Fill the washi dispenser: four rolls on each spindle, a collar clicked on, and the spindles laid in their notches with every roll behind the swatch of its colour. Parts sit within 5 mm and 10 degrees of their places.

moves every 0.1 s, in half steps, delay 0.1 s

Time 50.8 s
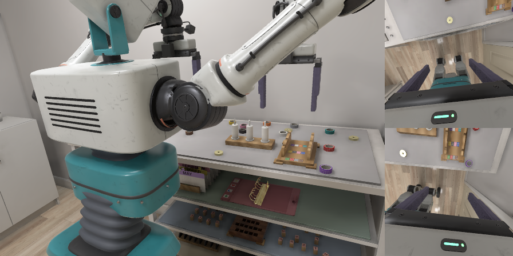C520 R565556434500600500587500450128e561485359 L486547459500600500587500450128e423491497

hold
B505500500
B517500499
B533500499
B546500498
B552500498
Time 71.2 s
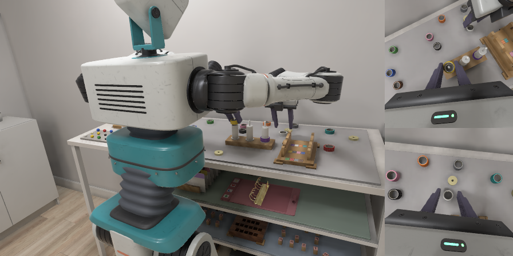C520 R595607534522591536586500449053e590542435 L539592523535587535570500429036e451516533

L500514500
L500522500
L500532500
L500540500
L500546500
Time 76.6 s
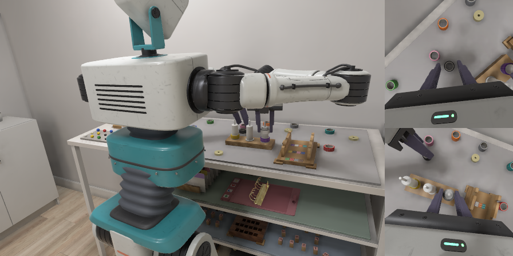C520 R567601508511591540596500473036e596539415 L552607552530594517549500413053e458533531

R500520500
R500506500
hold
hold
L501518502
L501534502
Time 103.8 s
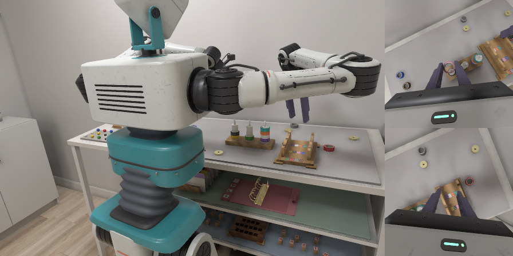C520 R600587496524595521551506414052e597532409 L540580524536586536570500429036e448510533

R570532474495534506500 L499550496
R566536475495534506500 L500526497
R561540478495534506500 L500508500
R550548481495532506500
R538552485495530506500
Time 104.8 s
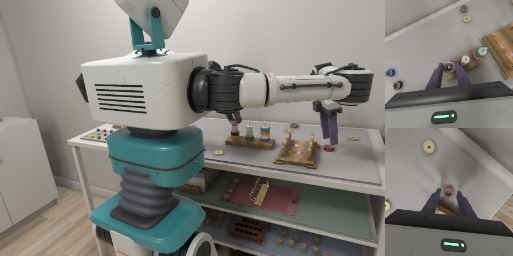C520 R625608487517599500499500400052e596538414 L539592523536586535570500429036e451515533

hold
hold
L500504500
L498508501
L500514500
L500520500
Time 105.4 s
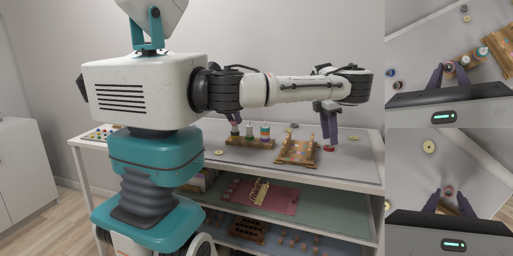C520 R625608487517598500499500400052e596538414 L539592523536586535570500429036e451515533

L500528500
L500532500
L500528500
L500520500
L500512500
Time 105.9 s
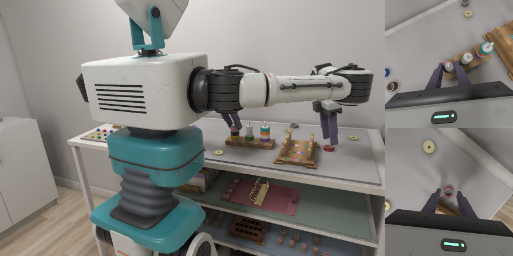C520 R625608487517598500499500400052e596538414 L539600523536586535570500429036e452519533

hold
hold
hold
R500518500
R500534500
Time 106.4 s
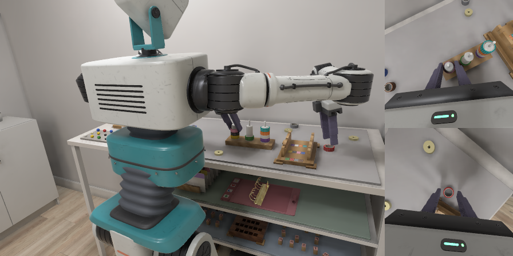C520 R625608487517598500499500400052e596538414 L539601523536586535570500429037e452520534

R500538500
R500530500
R500518500
hold
hold
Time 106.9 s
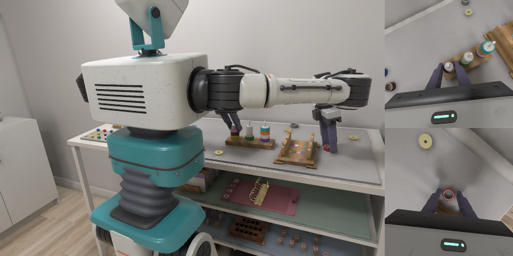C520 R625616487517598500499500400052e596541414 L539601523536586535570500429037e452520534

R499500498500500500483 L500500500500500500511
hold
R500500500
hold
hold
hold
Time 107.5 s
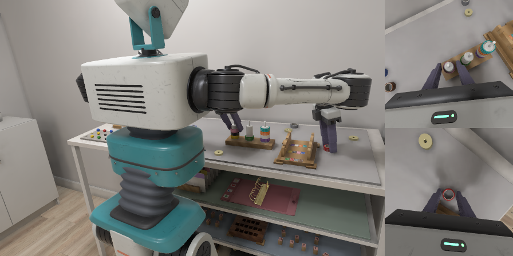C520 R625616487517598500499500400037e596541414 L539601523536586535570500429048e452520534

R498494501500500500497 L500496500
R497472502 L500472500
R492446503 L498444501
R474424509500498500500 L488422511498500501500
R455416516500494500500 L476414528498500504500
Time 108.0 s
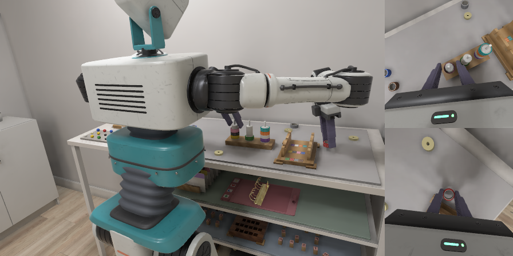C520 R624610487517598500499500400036e596539414 L539595523536586535570500429048e451516533

R436422524500492500500 L458438551495500506500
R422434529500492500500 L442472567493500507503
R413448533498492501500e495474534 L435506577493500507500e458500513
R410456536498492501500 L432530577493500507500e428518523
R407460535498490501500 L434540575492500506500
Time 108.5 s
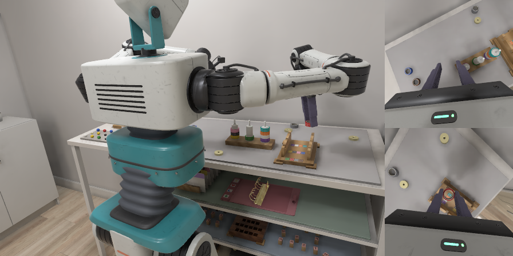C520 R605590494518598501506500400036e596532418 L527583537531590531570501429048e435510538

R405462537500490500500 L434546575492500506500
R405464537500490500500 L435546574493498507500
R407464535500490503500 L436546571493498507500
R405466537500490503500e476470555 L437546573495500506500
R403472536500490500500e470460557 L435546574495500506503
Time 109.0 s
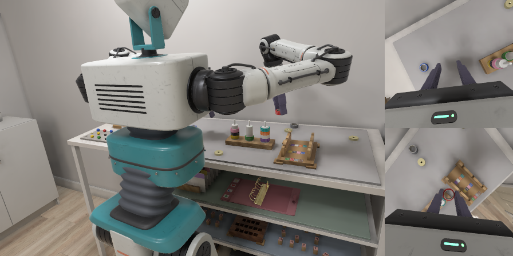C520 R579579504517598503515500401036e592528433 L509595558525594524570499429051e417519543

R403490536500490500500e466474559 L437544573493500507500
R409514534501490502500 L442542567493500507500
R434550525501492502500 L454532553496500505500
R462576515 L469522535498500504500
R482570506 L484510519
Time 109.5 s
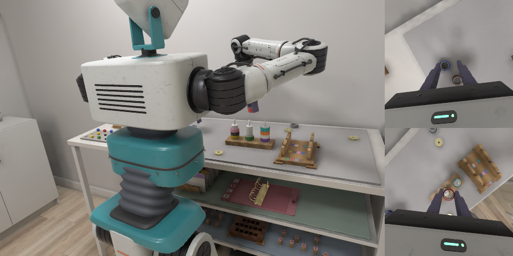C520 R555581513517598504524500403036e584524448 L492606577520596518570499428054e409526543

R494552502
R500526500
R502508499
hold
hold
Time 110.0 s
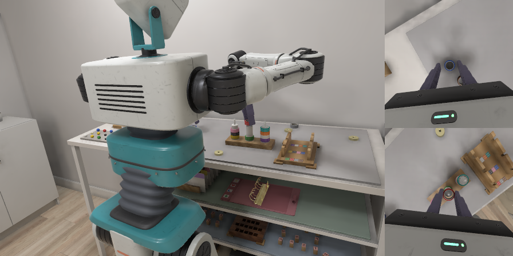C520 R553592514517598505525500403036e583530449 L490608579519597518570500428054e408527543

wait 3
R501504502
R500510503
R498516501
R500522500
R500536500
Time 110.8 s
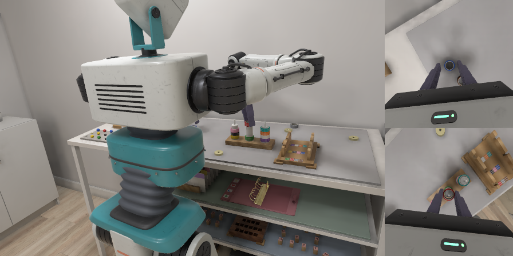C520 R553594515517598505525500403036e583530449 L491608579519597518570500428054e408527543

R500546500
R500544500
R500536500
R500520500
hold
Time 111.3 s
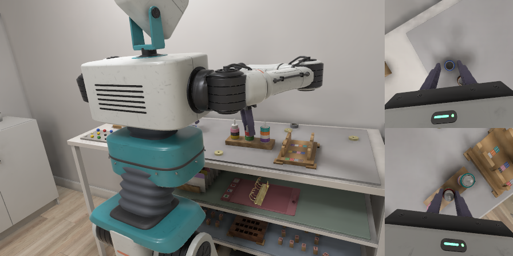C520 R553605514517598505525500403036e583536449 L491607579519597518570500428054e408527543

hold
hold
L500518500
R500500500 L500536500
L500538497
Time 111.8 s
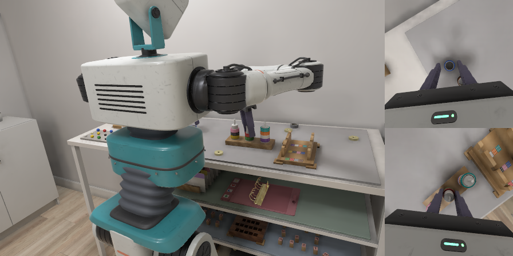C520 R553606514517598505525500403036e583536449 L490610579519597518570500428054e408528543

L500532497
L500518500
hold
hold
R500500500500500500512 L500500500500500500481
hold
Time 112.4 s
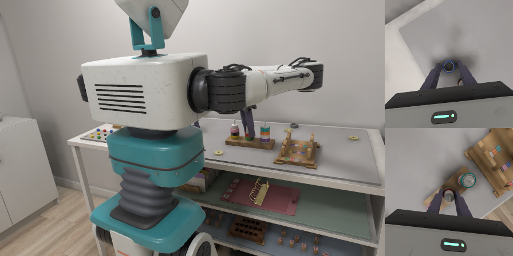C520 R553606514517598505525500403036e583536449 L491616579519597518570500428054e409531544

hold
hold
hold
hold
R500496500 L500496497
R500474500 L511478487
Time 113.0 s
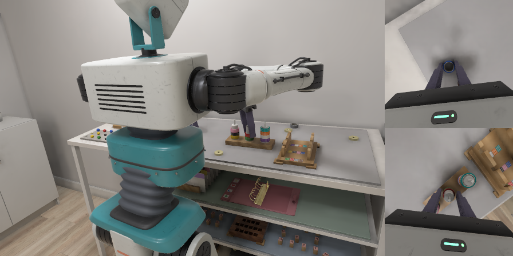C520 R553606514517598505525500403048e583536449 L491616579519597518570500428036e409531544

R504446502500498500500 L524458472500504500500
R513422508500494497500 L542446449500508500500e524466500
R529414519502490496500 L555442436500508500500
R551432537507482493500 L560442429500508500500
R574462550509476489500 L563444427500510500500
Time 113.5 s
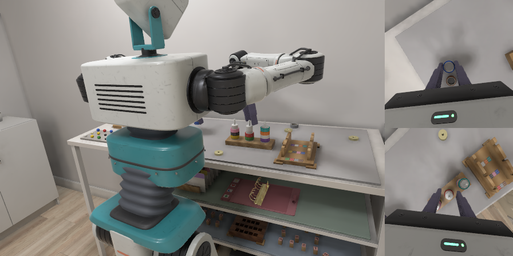C520 R556590517518598506529501404048e584529449 L499605569520597517567500425036e414524543

R586496557509472486500 L565444426500510500500
R587520558511470485503 L563444427498510501500
R587534558511470485500 L563444427498510501500
R585538559511470485500 L563444427500510500500
R585540559512470486500 L563446427500510500500e558462478
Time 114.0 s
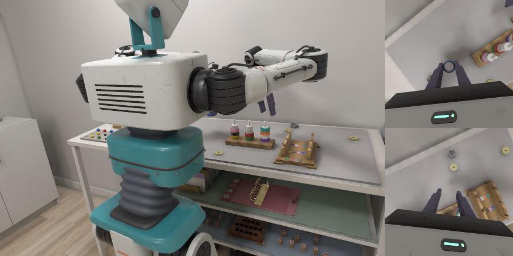C520 R578589532526594521553504415048e585529447 L516589548521597515559500420036e428516541

R584542558514470485500 L563450427500510500500
R582542559514470485500 L567464422499510498500
R582540559512470486500 L567484422499510498500
R578540557511470485500 L551528441500508500500
R573538553512472486503 L533568461500506500500
